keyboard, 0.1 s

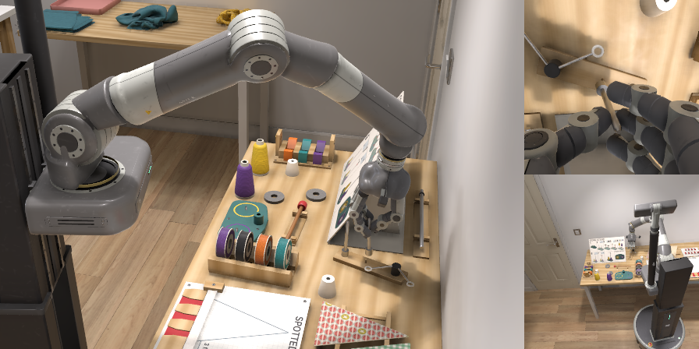R 265 879 1278, -12 98 13, -96 -15 24, 3, tips 0 -12 175, 30 4 176, 0 14 180, -30 6 176. Base. Camera 1010, 1 51 86, 100 -1 0

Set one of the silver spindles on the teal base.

> x3
